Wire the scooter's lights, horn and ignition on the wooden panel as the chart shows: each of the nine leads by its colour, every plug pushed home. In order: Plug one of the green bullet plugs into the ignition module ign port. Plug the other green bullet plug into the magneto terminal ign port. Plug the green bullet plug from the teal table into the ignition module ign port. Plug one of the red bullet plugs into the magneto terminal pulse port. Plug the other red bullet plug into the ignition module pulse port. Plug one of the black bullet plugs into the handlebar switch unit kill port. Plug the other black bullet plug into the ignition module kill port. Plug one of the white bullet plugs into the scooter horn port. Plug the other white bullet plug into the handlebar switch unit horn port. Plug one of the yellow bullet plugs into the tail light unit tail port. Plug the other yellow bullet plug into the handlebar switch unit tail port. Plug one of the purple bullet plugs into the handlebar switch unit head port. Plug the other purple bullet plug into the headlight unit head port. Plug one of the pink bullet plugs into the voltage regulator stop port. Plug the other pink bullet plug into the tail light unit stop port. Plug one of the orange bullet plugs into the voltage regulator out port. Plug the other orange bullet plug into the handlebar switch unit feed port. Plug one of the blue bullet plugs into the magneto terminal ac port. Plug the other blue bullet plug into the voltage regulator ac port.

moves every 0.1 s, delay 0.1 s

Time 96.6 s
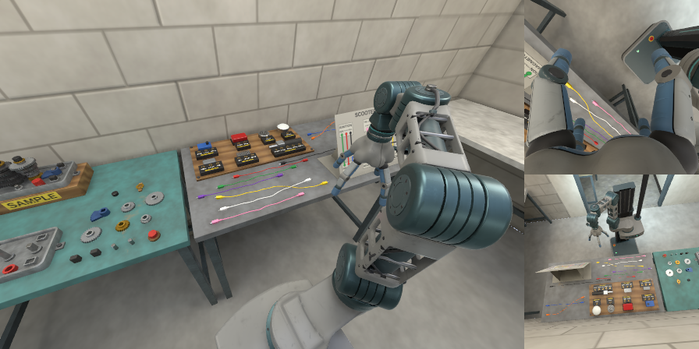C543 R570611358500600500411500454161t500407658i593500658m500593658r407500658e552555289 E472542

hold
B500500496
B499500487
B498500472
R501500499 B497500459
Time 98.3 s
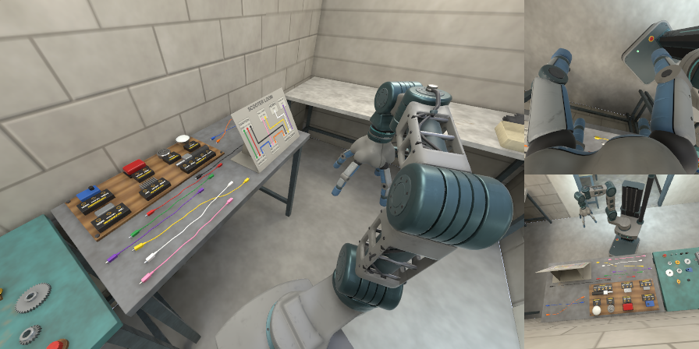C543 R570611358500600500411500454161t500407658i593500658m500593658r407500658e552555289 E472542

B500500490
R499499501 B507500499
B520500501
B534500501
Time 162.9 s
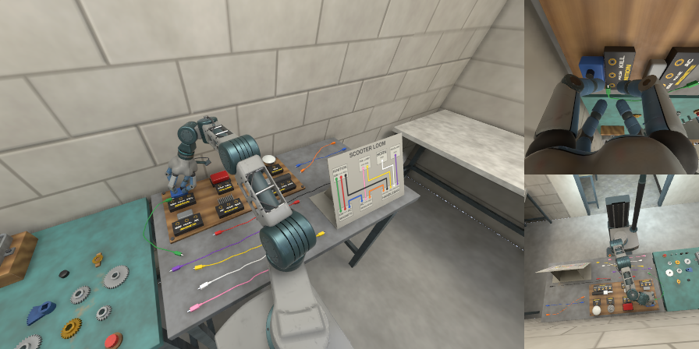C543 R408652396463591483475472407033t500473658i525500657m500525658r475500657e480586362 E472542

R527479514
R518486509t500501500
R507496502
hold
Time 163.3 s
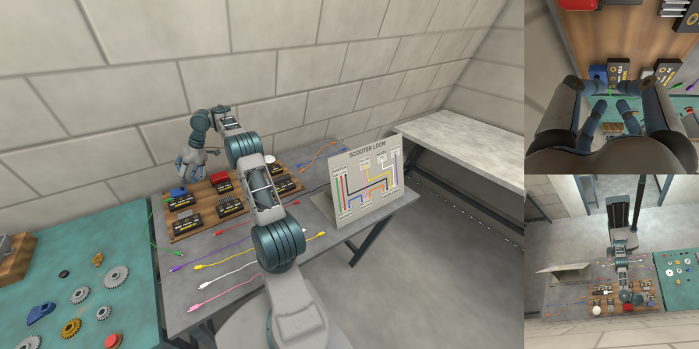C543 R416646400463591483475472407032t500474658i525500657m500525658r475500657e481585364 E472542

hold
hold
hold
R500495497499506498500t500494500i506500500m500507500r493500500
R500491494498512496500e507488491
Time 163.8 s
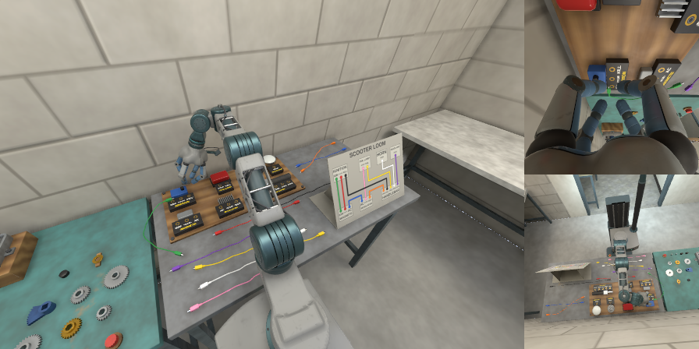C543 R416646399464591482474472408032t500474658i525500657m500525658r475500657e481584363 E472542

R500489488498517493500e510483485
R499490484498520491500
R498491476498521489500
R498494470498521488500
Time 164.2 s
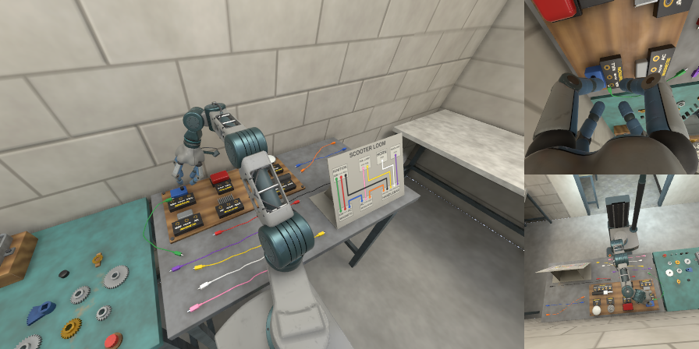C543 R416642394470595488448473419044t500469658i531500657m500532658r468500657e483577355 E472542

R498496463498520486500
R498498457498519485500
R496502449499517483500
R496506444499515482500
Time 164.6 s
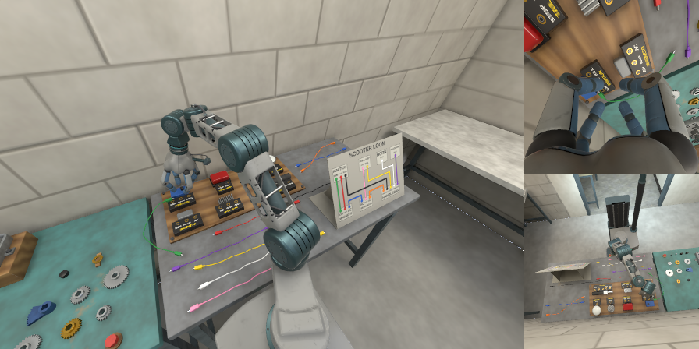C543 R415641378487599491423484439044t500469658i531500657m500532658r468500657e481570342 E472542

R496510441499513481500
R496515440499510480500
R495521442498506479500
R495527445498503479500
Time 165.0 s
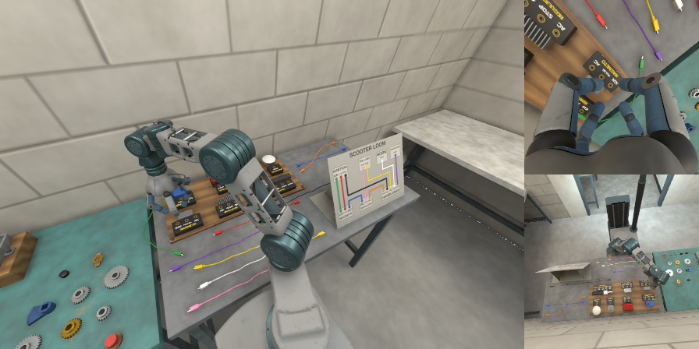C543 R415646353512599490412506454044t500469658i531500657m500532658r468500657e470570332 E472542

R496535454497500478500
R497539463497497478500
R497536477497496483500
R499529489498497490500
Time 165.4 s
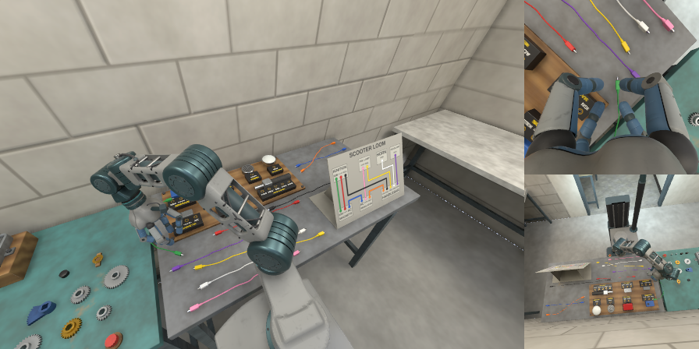C543 R414660334542590486418531452044t500469658i531500657m500532658r468500657e450579327 E472542

R501516497499498496500
hold
hold
R500500500
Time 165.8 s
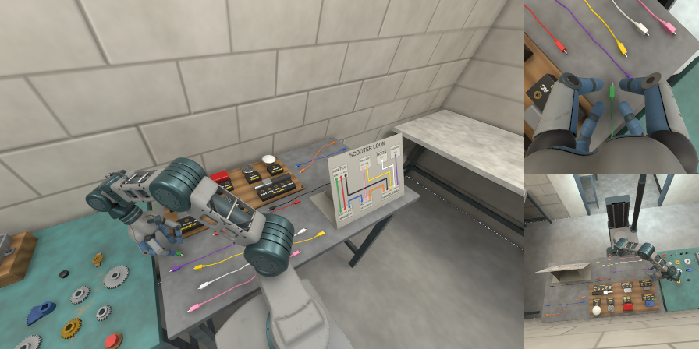C543 R414666333548587486421536450044t500469658i531500657m500532658r468500657e448583327 E472542

R500501500t500505500i495500500m500495500r505500500
R502506499
R504511499t500505500m500495500
R505514499500501500500t500502499i497500499m500497499r503500499
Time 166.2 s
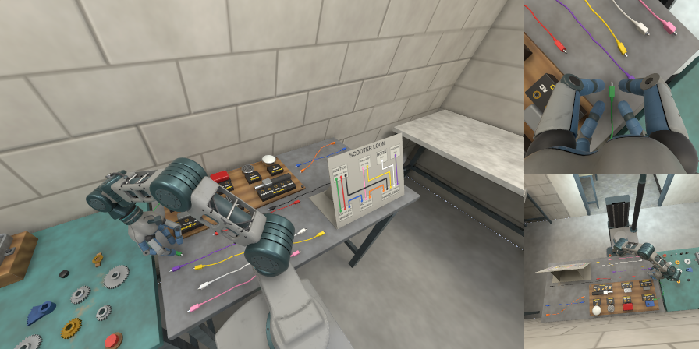C543 R414668333548587486421535450036t500473658i527500657m500528658r472500657e448584327 E472542

R505514499t500504498i495500498m500495498r505500498
R503511499t500502499i498500499m500497499r502500499
R502508500t500502500i497500499m500496499r503500499
R500506500t500501500
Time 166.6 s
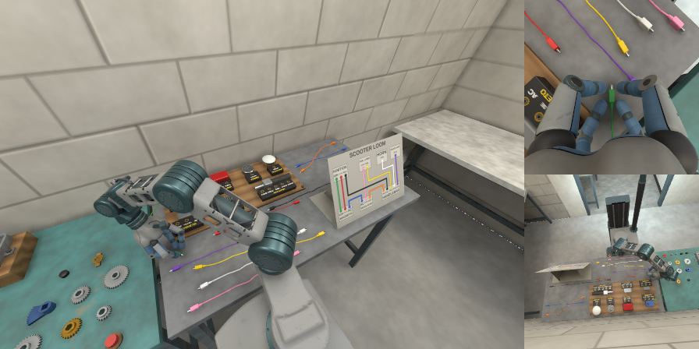C543 R416673332548587486421536450029t500476656i524500656m500524656r476500656e448585327 E472542

R499504499
Rt500498501i502500502m500503502r498500502
R500500500
Rt500504501i498500501m500498501r502500501
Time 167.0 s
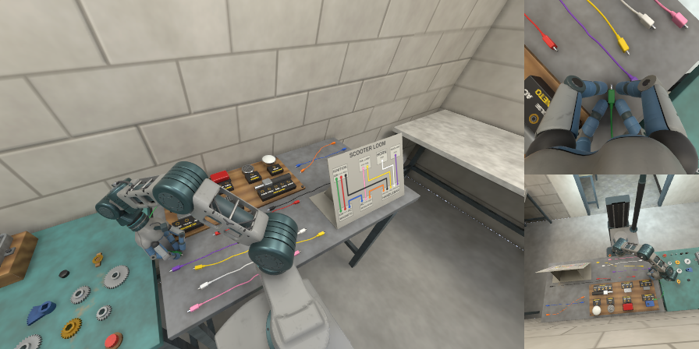C543 R416674332548587486421536450028t500476657i524500657m500523657r476500656e448586327 E472542

Rt500504501i496500501m500497501r508500501
Rt500505500i495500500m500496500r504500500
Rt500505500i495500500m500496500r504500500
Rt500505500i494500500m500501500r499500500
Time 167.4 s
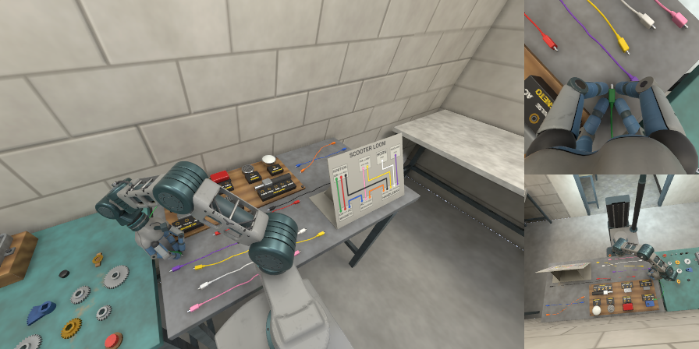C543 R416674332548587486421535450022t500480658i521500658m500521657r480500658e448586327 E472542

Rt500503499i496500498m500496498r506500498
Ri497500498m500496498
hold
hold
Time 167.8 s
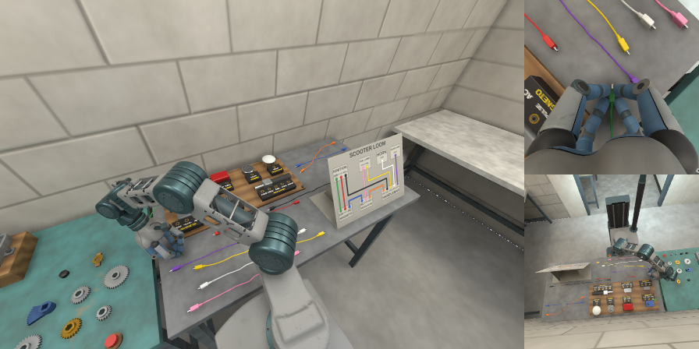C543 R416674332548587486421535450017t500484657i516500656m500520657r482500657e448586327 E472542

hold
hold
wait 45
R500501500
hold
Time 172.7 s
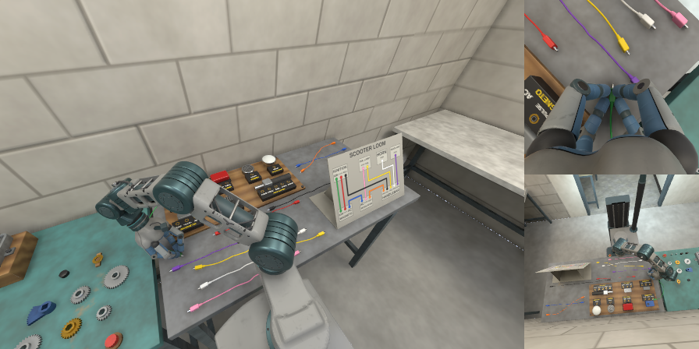C543 R416674332548587486421535450017t500484657i515500656m500520657r482500657e448586327 E472542

hold
R500502500
hold
R500503500
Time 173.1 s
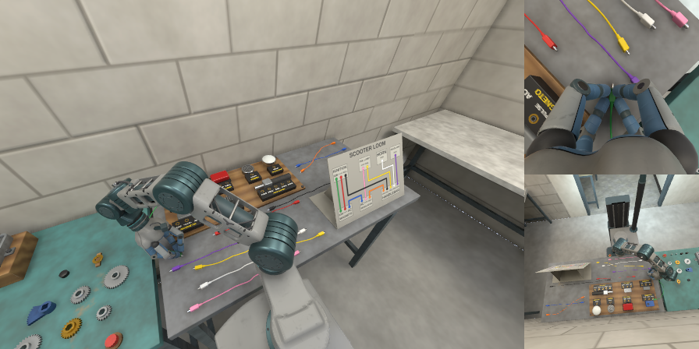C543 R416674332548587486421535450016t500484657i515500656m500519657r482500657e448586327 E472542

hold
R501501500r504500498
R500497500
R499489501
R498482501
R496478501
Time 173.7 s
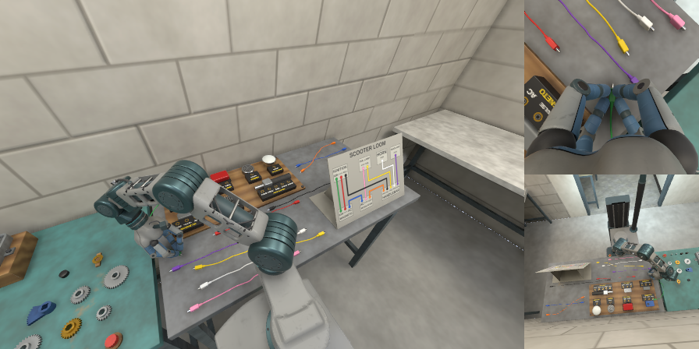C543 R415670332548587486421535450017t500484657i515500656m500520657r482500657e448584327 E472542

R495478501
R497485501
hold
hold
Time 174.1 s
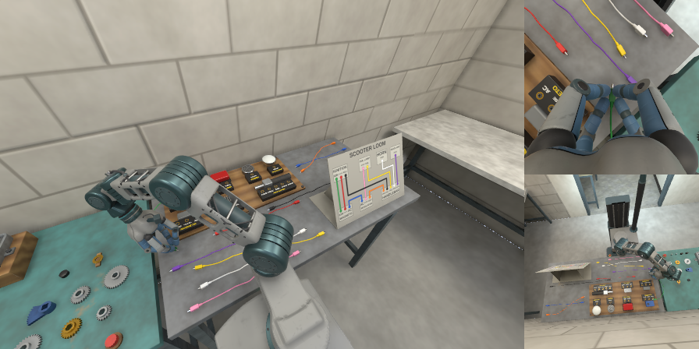C543 R414664333548587486421535450017t500484657i515500656m500520657r482500657e448581327 E472542

hold
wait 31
R503504499
R505508498
R505511498
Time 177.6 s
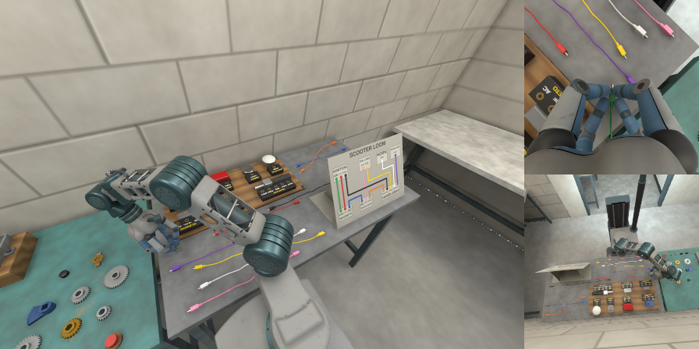C543 R415665333548587486421536450017t500484657i515500656m500520657r482500657e449582327 E472542

R503513499
R501515500
R500516500e499512503
R500513500
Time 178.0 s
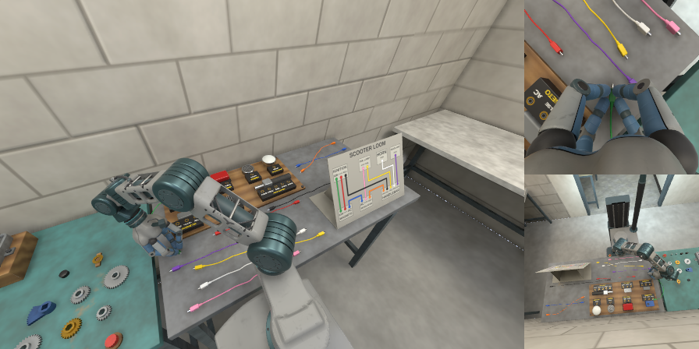C543 R416671332548587486421536450017t500484657i515500656m500520657r482500657e448585327 E472542

R500509500
Rt500497500i503500501m500498499r501500499
Rt500493501i507500502m500502500r497500500
R500499500t500491501i510500502m500505500r494500500
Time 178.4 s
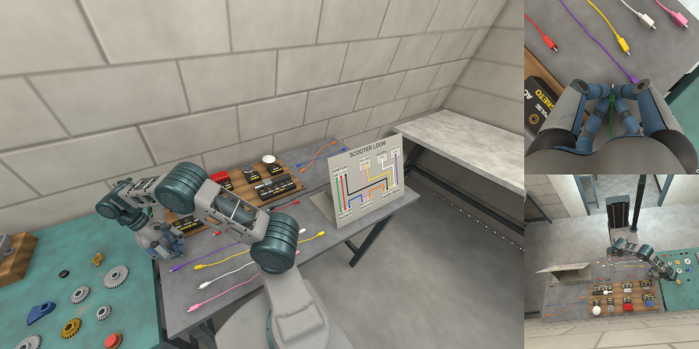C543 R416674332548587486421536450019t500483657i516500656m500520657r481500657e448587328 E472542

R500498500i508500501m500506500r494500500
R500497500r494500500
R500495500t500495500i506500500m500506500r494500500
R500489500t500494500i507500500m500506500r493500500
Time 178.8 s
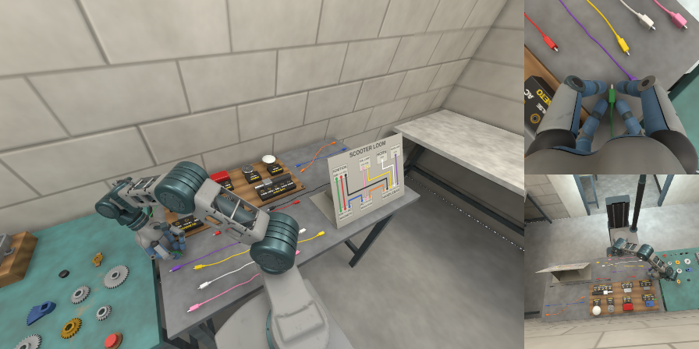C543 R416673332548587486421535450032t500475658i525500657m500526657r474500657e449586328 E472542

R500483500r495500500
R501487500t500497500
R500495500
hold
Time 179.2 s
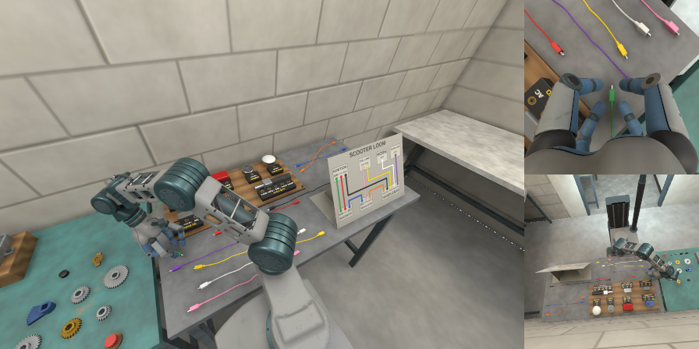C543 R416668332548587486421535450043t500469658i531500658m500531657r469500657e449583327 E472542

hold
R501504500t500505500i495500500m500496500r505500500
R501507500
R500509501500501500500t500505500i495500500m500496500r505500500
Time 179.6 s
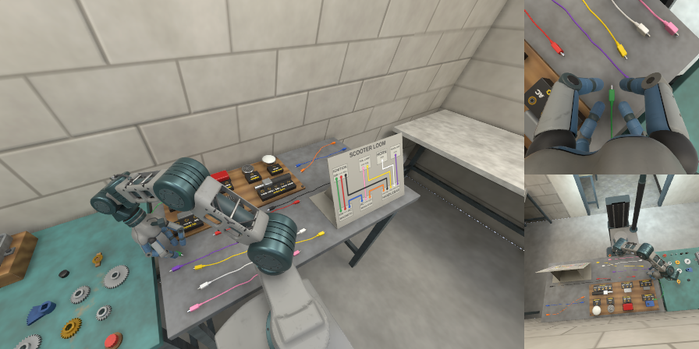C543 R416669332548587486421536450040t500471658i530500658m500530657r471500657e449584328 E472542

R500508500t500502499i497500499r502500499
R500508500t500504498i495500498m500495498r505500498
R500508500t500502499i498500499m500499499r502500499
R500506500t500503500i496500499m500497499r504500499
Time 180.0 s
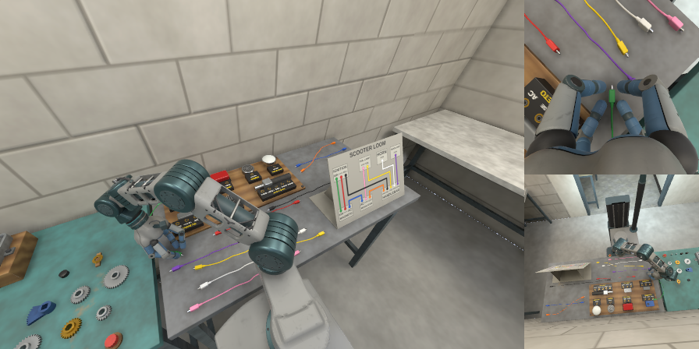C543 R416673332548587485420536451031t500476656i525500656m500525656r475500656e448586328 E472542

R500504500
Rt500501500
Rt500497501i503500502m500501502r497500502
Rt500503501i498500502m500498502r502500502
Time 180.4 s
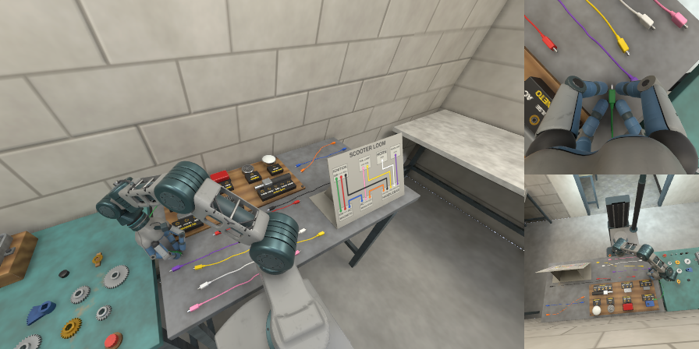C543 R416674332548587485420536451027t500477657i522500656m500523656r478500656e448586328 E472542

Rm500492502r507500502
Rt500505500i495500500m500497501r503500501
Rt500506500i494500500m500498500r502500500
Rt500502499i497500499m500497498r504500498
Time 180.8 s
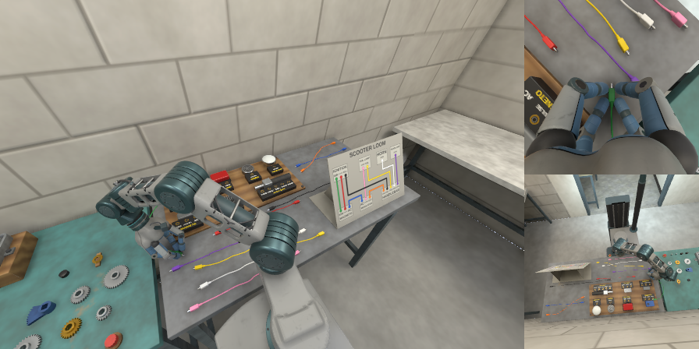C543 R416674332548587485420535451020t500481658i520500658m500520658r480500658e448586328 E472542

Rt500502498i496500498m500494497r506500497
Ri498500498
Rm500495498
hold
hold
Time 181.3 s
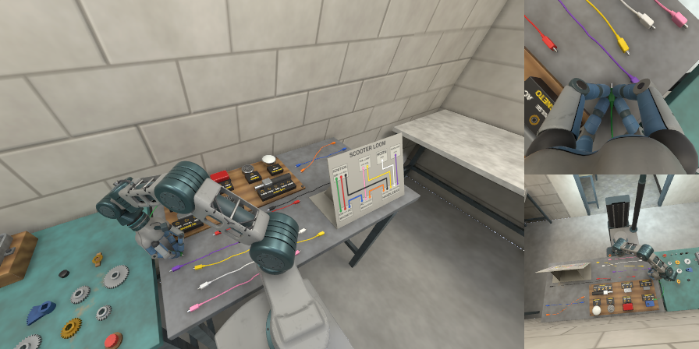C543 R416674332548587485420535451017t500484656i515500656m500519657r481500657e448586328 E472542

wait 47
R500501500
hold
R500502500
hold
R500503500
hold
R500501500
R500497500
R499489500
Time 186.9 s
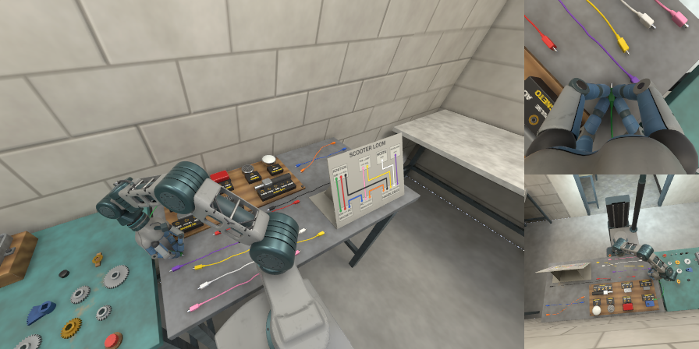C543 R416674332548587485420535451016t500484656i515500656m500519657r481500657e448586328 E472542

R498482501
R496477502
R495478501
R497486500
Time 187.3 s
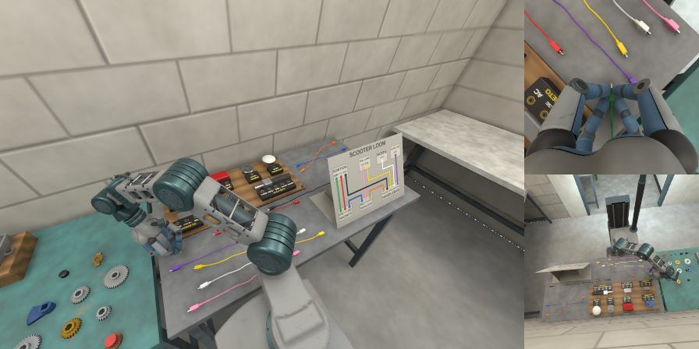C543 R415666333547587485420535451017t500484656i515500656m500519657r481500657e448582327 E472542

R499495500
R500499501
hold
hold
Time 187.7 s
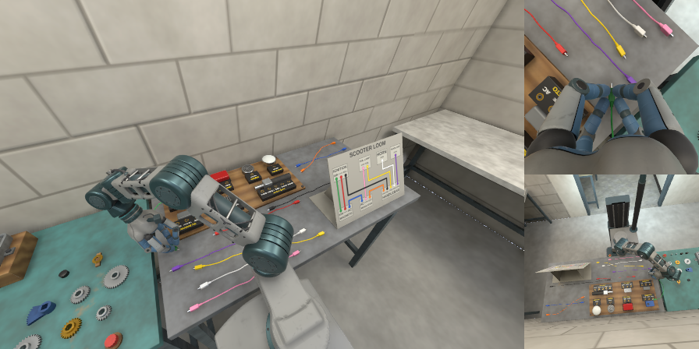C543 R414664333548587485420535451017t500484656i515500656m500519657r481500657e448581327 E472542

hold
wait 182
R496483502499500504500
R492465504498499509500
R490455505500499515500
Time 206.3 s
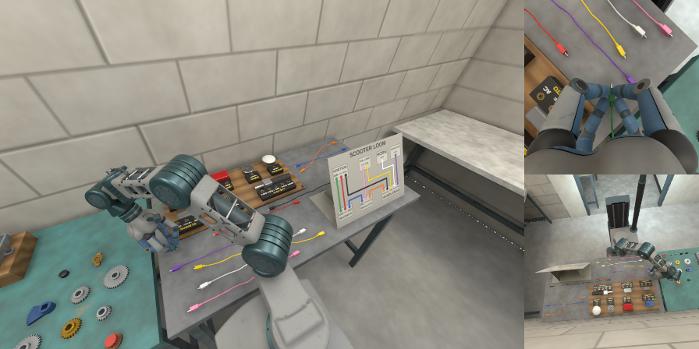C543 R413659333544588485419532451017t500484656i515500656m500519657r481500657e450576326 E472542

R491455506502499520500
R492454508503499523500
R493454508504500524500
R492454508504501524500
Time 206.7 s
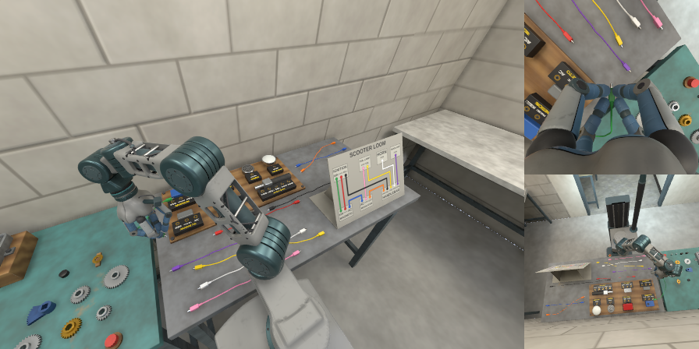C543 R408640336516598489414508450017t500484656i515500656m500519657r481500657e467564323 E472542

R493453508504501524500
R494451509504501524500
R494450510504502524500
R494448512505504524500
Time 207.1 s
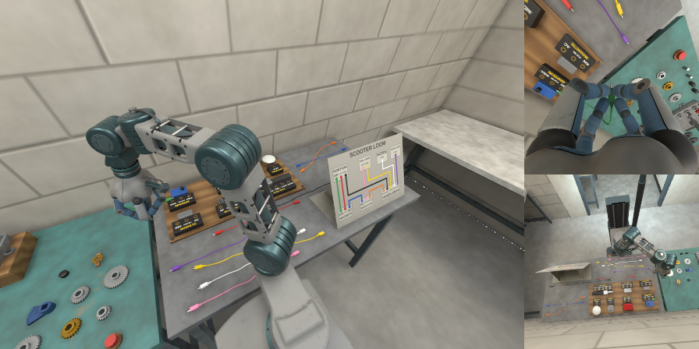C543 R404620340481598495415481451017t500484656i515500656m500519657r481500657e485557320 E472542

R493446514506505523500
R492445516507505522500
R489445518508506520500
R484447522509507518500
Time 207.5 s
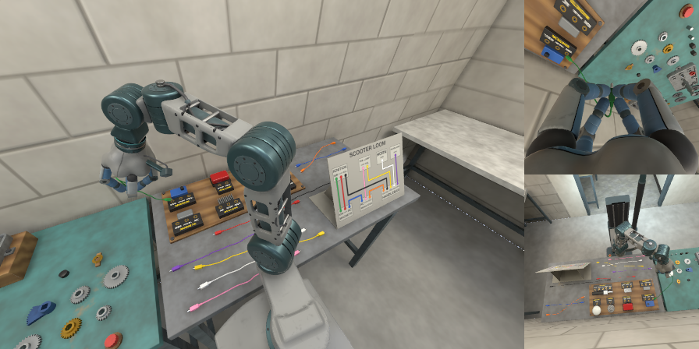C543 R400597347451587507422459454017t500484656i515500656m500519657r481500657e497555315 E472542

R477451525510507515500
R468460529511507510500
R460469532511507506500
R452482532511505503500
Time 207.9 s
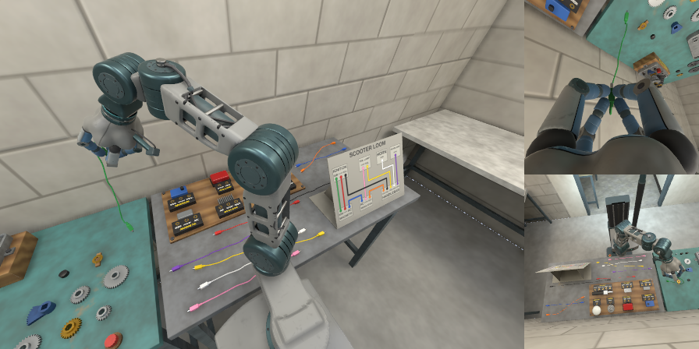C543 R389577358437574524425451455017t500484656i515500656m500519657r481500657e488556315 E472542

R448494531511503501500
R446510526510501499500
R448525518509499498500
R459541506508496498500
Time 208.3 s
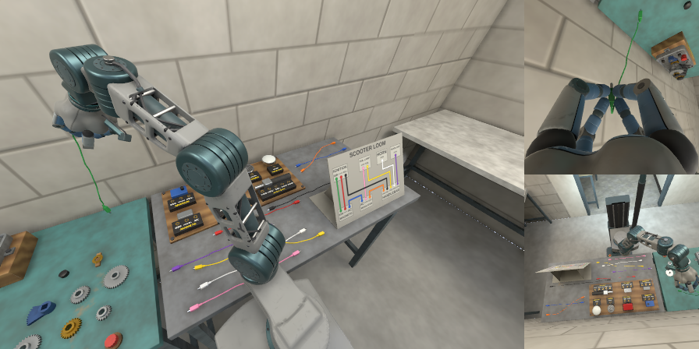C543 R368576370438570535424458450017t500484656i515500656m500519657r481500657e465561317 E472542

R472552495506494498500e495503500
R488558487503493499500
R501561485501492499500
R511562486499492499500
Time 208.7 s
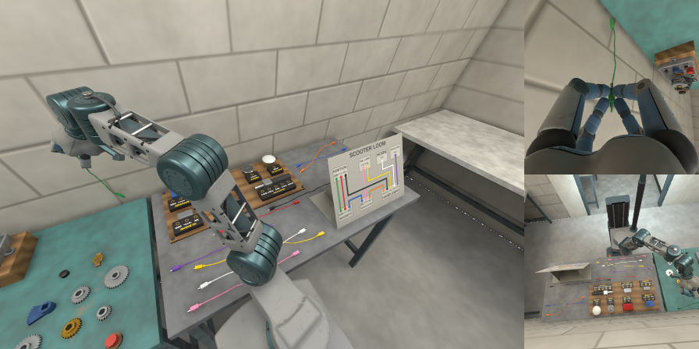C543 R358598369437569534428463441017t500484656i515500656m500519657r481500657e466561317 E472542

R518561490498493498500
R525559497496494498500
R530557504495495498500
R534553513494496498500
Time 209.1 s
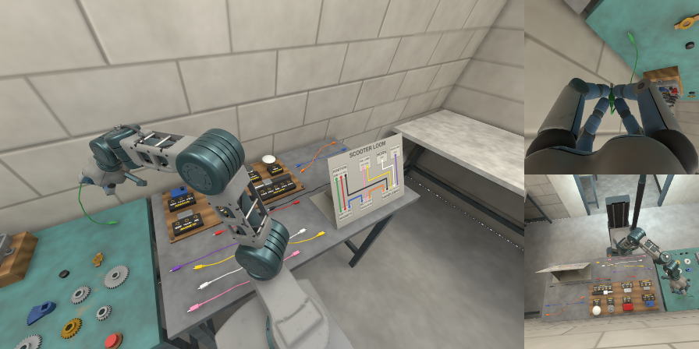C543 R366622366435571526433463436017t500484656i515500656m500519657r481500657e474560321 E472542

R535549520493497498500
R536545526492498498500
R537542529493498498500
R537538532493499497500
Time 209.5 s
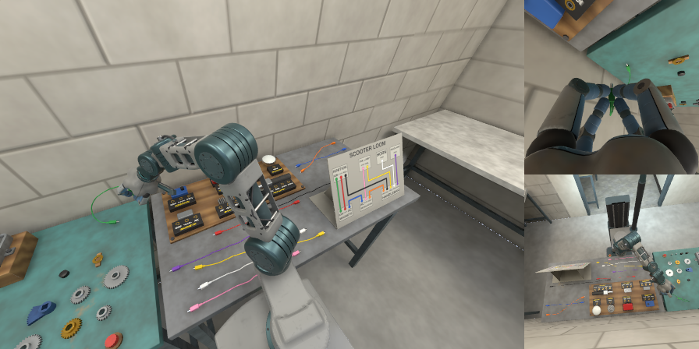C543 R381643374436575517434458437017t500484656i515500656m500519657r481500657e478563331 E472542

R535534532494500496500
R529528527496501496500
R522520520498501497500
R512510510499501498500
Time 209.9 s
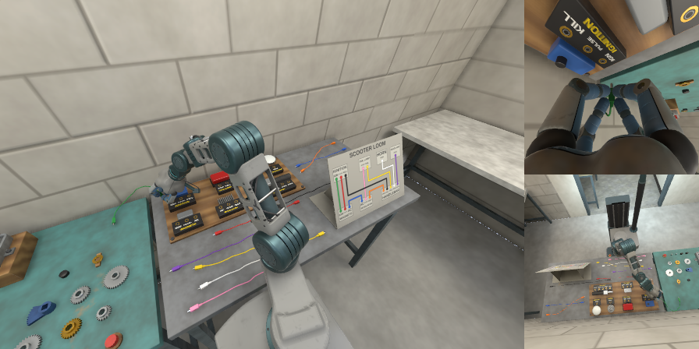C543 R394656386440579512432457440017t500484656i515500656m500519657r481500657e481567341 E472542

hold
R500501500
hold
hold
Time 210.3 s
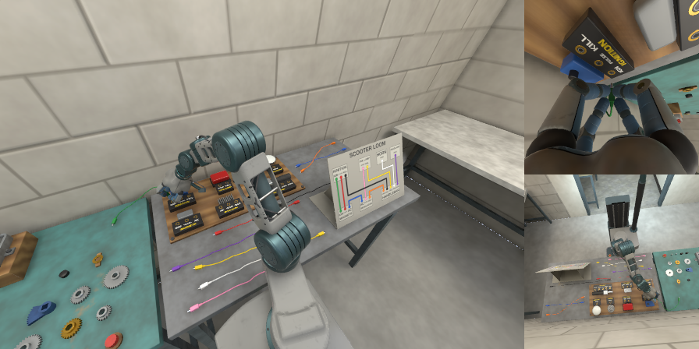C543 R396658388441580512431457441017t500484656i515500656m500519657r481500657e481567342 E472542

hold
hold
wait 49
R506488490501497501500
R513476479503494502500
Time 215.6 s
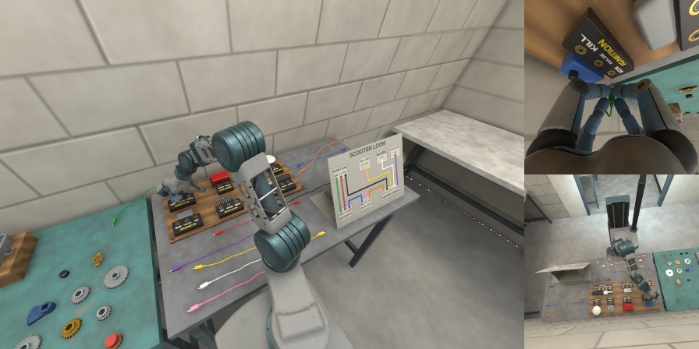C543 R397657387441580512432458441017t500484656i515500656m500519657r481500657e482566340 E472542

R522470469507492503500
R526473463509490504500
R524480460508486504500
R519485460507484502500
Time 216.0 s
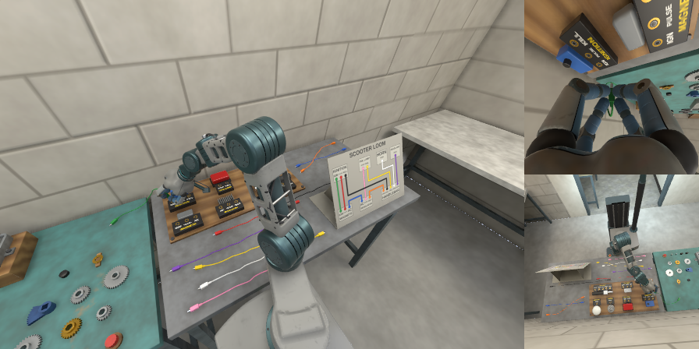C543 R405646374435575512442461428017t500484656i515500656m500519657r481500657e497558329 E472542

R516487461510487499500
R515490462512494497500
R507507470504504496500
R497527481493512496500
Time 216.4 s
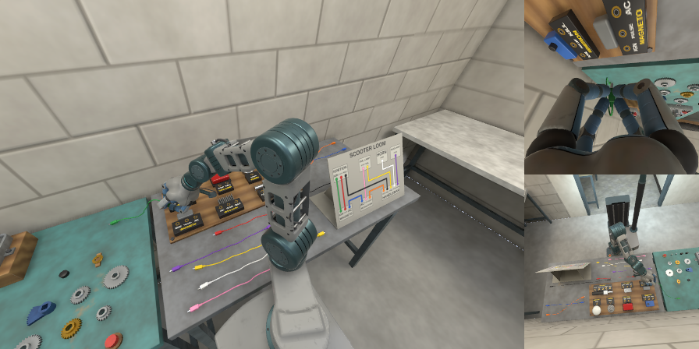C543 R412641358434574514452473417017t500484656i515500656m500519657r481500657e506555317 E472542

R493535495486515496500
R497529505485514498500
R502522511488512500500
R502517511492509500500
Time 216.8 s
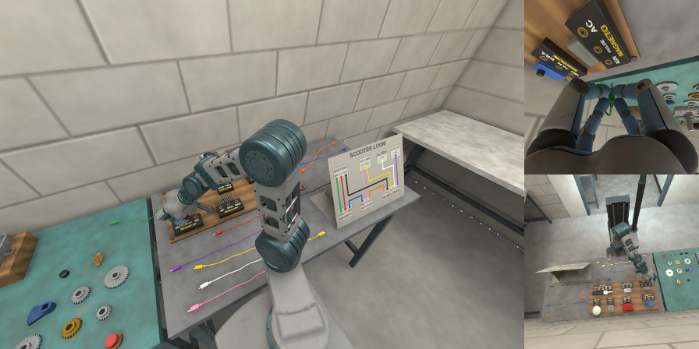C543 R411654357440579512435461434017t500484656i515500656m500519657r481500657e496556322 E472542

R501510506496505500500
hold
hold
R500500500500500500500
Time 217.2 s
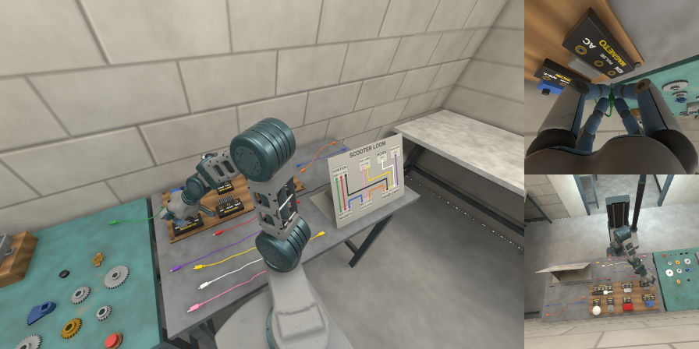C543 R411658359441580512432458441017t500484656i515500656m500519657r481500657e495557324 E472542

hold
hold
hold
hold
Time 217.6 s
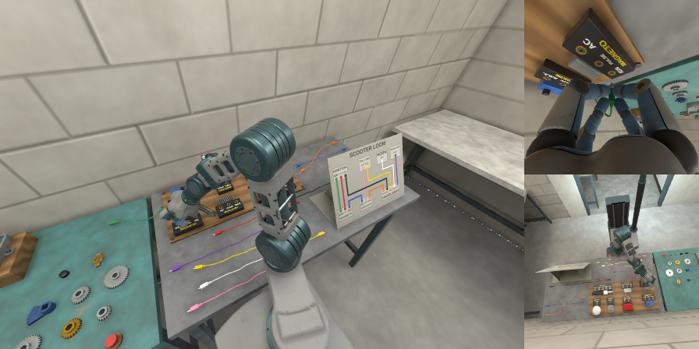C543 R411658359441580512431458441017t500484656i515500656m500519657r481500657e494557324 E472542

hold
hold
hold
hold
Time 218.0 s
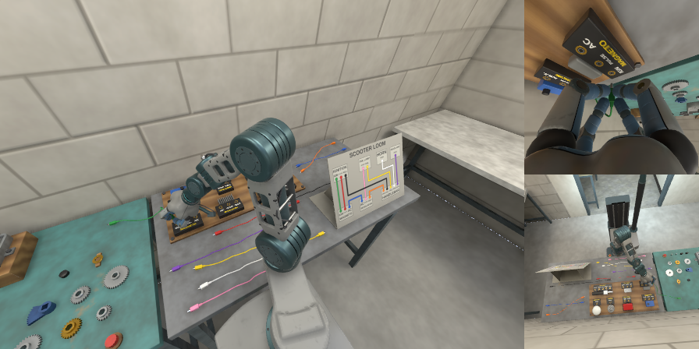C543 R411658359441580512432458441017t500484656i515500656m500519657r481500657e494557324 E472542

hold
hold
hold
hold
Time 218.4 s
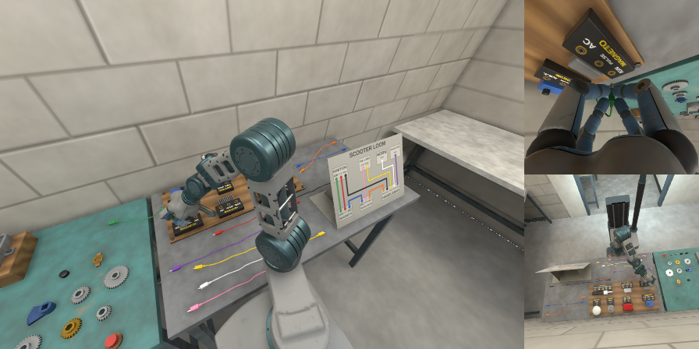C543 R411658359441580512432458441017t500484656i515500656m500519657r481500657e494557324 E472542

hold
hold
hold
hold
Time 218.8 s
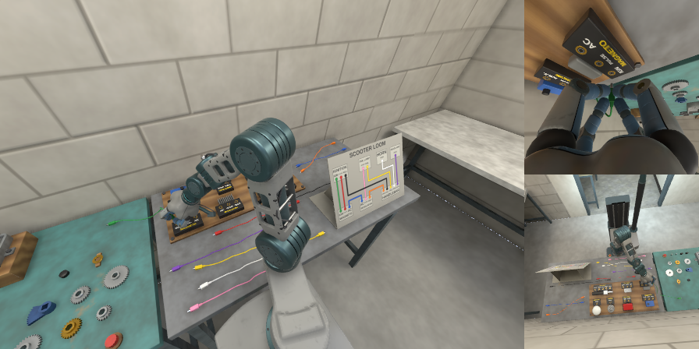C543 R411658359441580512432458441017t500484656i515500656m500519657r481500657e494557324 E472542

hold
hold
hold
hold
